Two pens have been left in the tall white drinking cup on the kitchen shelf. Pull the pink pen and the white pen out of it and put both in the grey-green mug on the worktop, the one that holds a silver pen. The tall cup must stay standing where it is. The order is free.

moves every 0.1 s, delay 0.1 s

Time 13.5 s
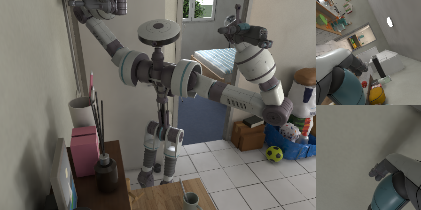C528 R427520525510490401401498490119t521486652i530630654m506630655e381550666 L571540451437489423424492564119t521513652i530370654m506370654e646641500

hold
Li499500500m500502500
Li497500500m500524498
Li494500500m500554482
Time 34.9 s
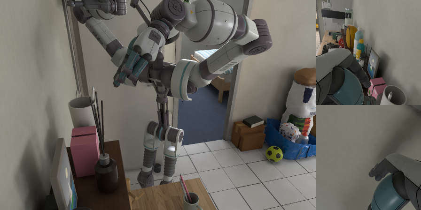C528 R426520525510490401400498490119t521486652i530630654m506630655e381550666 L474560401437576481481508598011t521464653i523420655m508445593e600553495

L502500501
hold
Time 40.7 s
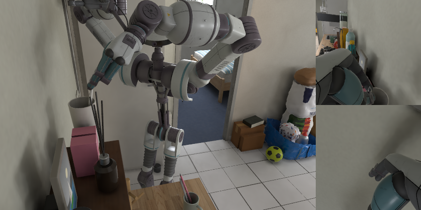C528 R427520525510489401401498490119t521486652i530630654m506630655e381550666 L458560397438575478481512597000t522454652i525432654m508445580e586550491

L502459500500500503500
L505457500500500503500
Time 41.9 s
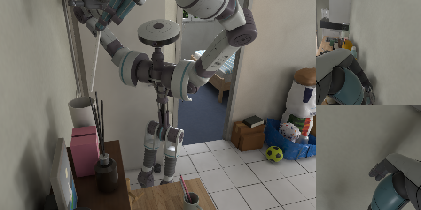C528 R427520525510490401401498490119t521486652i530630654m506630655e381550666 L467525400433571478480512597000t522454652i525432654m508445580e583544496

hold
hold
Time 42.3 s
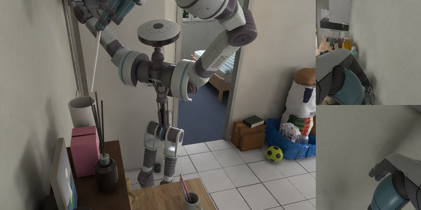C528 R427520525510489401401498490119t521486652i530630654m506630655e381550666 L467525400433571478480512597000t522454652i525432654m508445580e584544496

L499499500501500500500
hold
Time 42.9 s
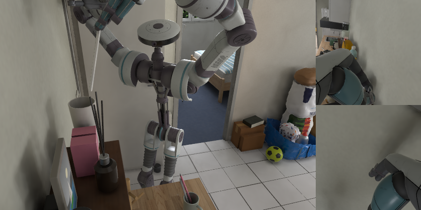C528 R427520525510489401401498490119t521486652i530630654m506630655e381550666 L466524400433571479480511597000t522454652i525432654m508445580e583544496

L513500503
L526500506e524508503
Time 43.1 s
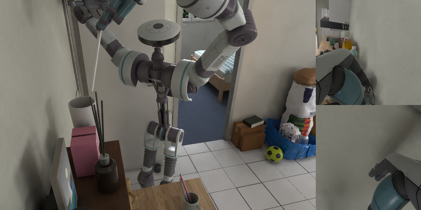C528 R427520525510489401401498490119t521486652i530630654m506630655e381550666 L468524400433571479480511597000t522454652i525432654m508445580e584544496

L540502510e536513505
L551507513t502491497m500499499e546517508
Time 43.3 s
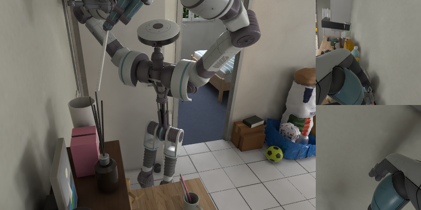C528 R426520525510489401401498490119t521486652i530630654m506630655e381550666 L473524402433571478480511597000t522454652i525432654m508445580e588545497

L554515514e549522508
L551523514501500500500e549526507
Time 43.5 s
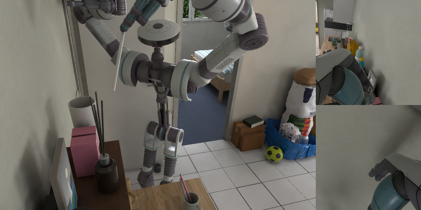C528 R427520525510489401401498490119t521486652i530630654m506630655e381550666 L484526405433571478480511597000t522454652i525432654m508444579e597548499

L544534513502500499500
L536541512503500499500
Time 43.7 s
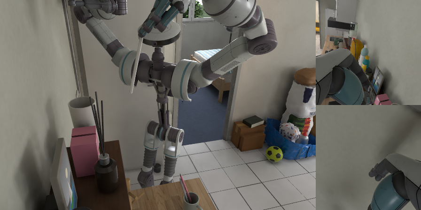C528 R427520525510489401401498490119t521486652i530630654m506630655e381550666 L492530407433571478480511597000t523454652i525432654m508444579e607554500

L531546511504500498500
L528548511505500498500
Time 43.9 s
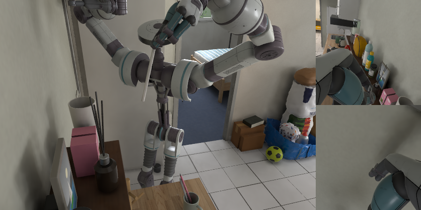C528 R427520525510490401401498490119t521486652i530630654m506630655e381550666 L501540410433572479479509597000t523454652i525432654m508444579e616560501

L526550512505499498500
L525551512505499498500
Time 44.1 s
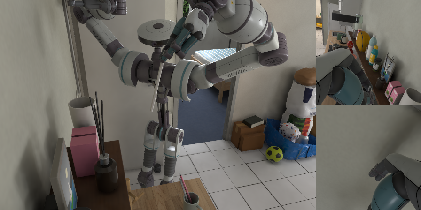C528 R427520525510490401401498490119t521486652i530630654m506630655e381550666 L507550412434573481479507598000t523454652i525432654m508444579e624567502

L524551512505500498500e528541499
L524551511505500498500e526544498
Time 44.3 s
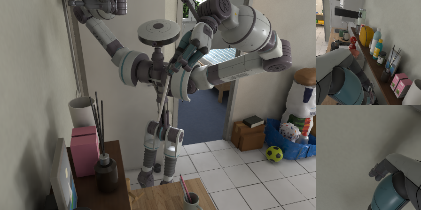C528 R427520525510489401401498490119t521486652i530630654m506630655e381550666 L513560415435574482478504597000t523454652i525432654m508444579e630575503

L524552510504500498500
L524553510505499498500
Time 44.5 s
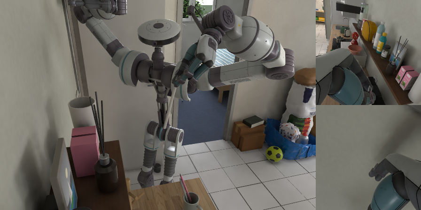C528 R427520525510489401401498490119t521486652i530630654m506630655e381550666 L518571417436575484478502598000t523454652i525432654m508444579e636584502

L524551511505499499500
L524550511505500499500
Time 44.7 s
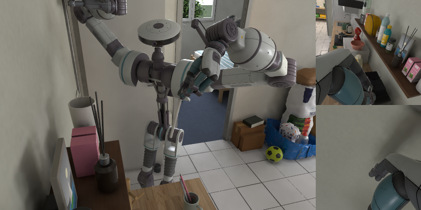C528 R427520525510490401401498490119t521486652i530630654m506630655e381550666 L521579419436576485477500597000t523454652i525432654m508444579e640594502

L524551511504500498500
L524551511504500498500
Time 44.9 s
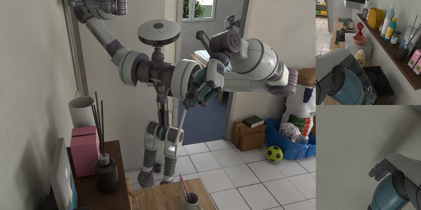C528 R427520525510490401401498490119t521486652i530630654m506630655e381550666 L526589421436576487477497597000t523454652i525432654m508444579e644605503

L524552511505499498500
L524552511505499498500
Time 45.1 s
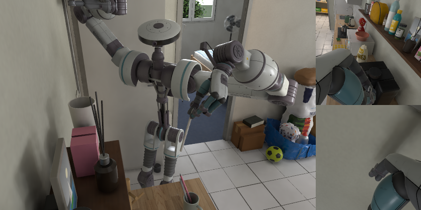C528 R427520525510489401401498490119t521486652i530630654m506630655e381550666 L533602424437577489476494597000t523454652i525432654m508444579e647618503

L524551511505499498500
L524551511504500498500e499567508
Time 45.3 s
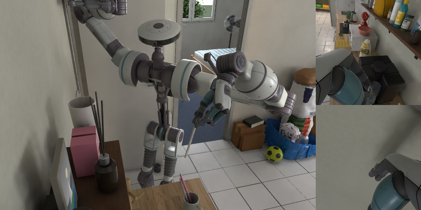C528 R427520525510490401401498490119t521486652i530630654m506630655e381550666 L538613426438578491475492597000t523454652i525432654m508444579e648632503

L525552511504500498500
L524553511504499498500
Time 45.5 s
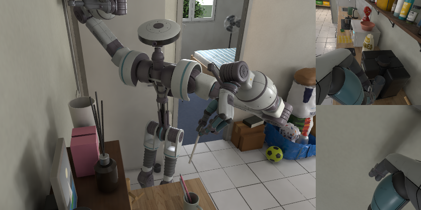C528 R427520525510490401401498490119t521486652i530630654m506630655e381550666 L543623429439579493475489596000t523454652i525432654m508444579e648647504

L521554511505499498500
L517554510
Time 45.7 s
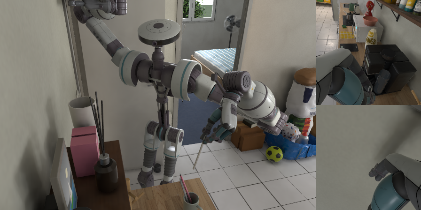C528 R427520525510490401401498490119t521486652i530630654m506630655e381550666 L548634431439579494474487596000t523454652i525432654m508444579e647661508

L512556509503500498500e495550527
L507555509e496543529
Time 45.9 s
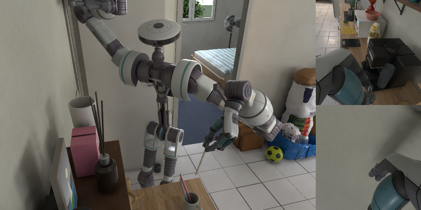C528 R427520525510490401401498490119t521486652i530630654m506630655e381550666 L551645433440580496474485595000t523454652i525432654m508444579e645673512

L503553508502500499500
L500545507t500495499i501505498
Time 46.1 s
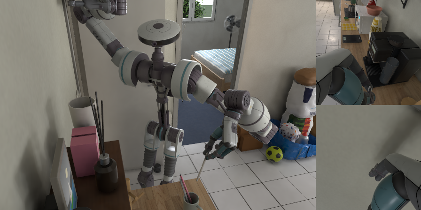C528 R427520525510490401401498490119t521486652i530630654m506630655e381550666 L552656435440580497474484595000t523454652i525432654m508444579e645683518

L498532505t499498499i500503499m500501501
L498519503m500501502
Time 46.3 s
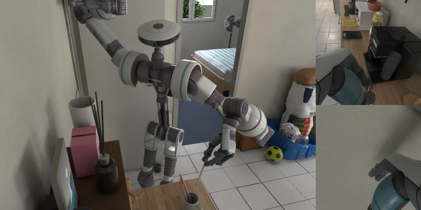C528 R427520525510489401401498490119t521486652i530630654m506630655e381550666 L552665436440580498474483595000t523455653i525431654m508444579e643690524

L499508501t500497499m500501503
hold
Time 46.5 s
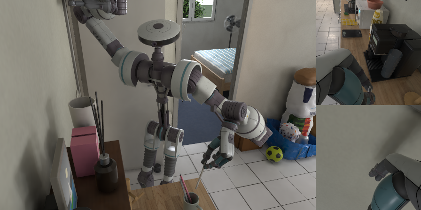C528 R427520525510489401401498490119t521486652i530630654m506630655e381550666 L551668437440580498474483595000t522455652i525431654m508445580e643693526

hold
hold
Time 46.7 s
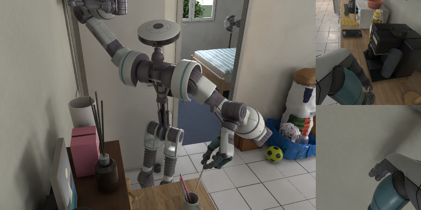C528 R427520525510489401401498490119t521486652i530630654m506630655e381550666 L551668437441580498474483595000t522455652i525432654m508445582e643693527

L498506500497500499500
L495512501494502498500
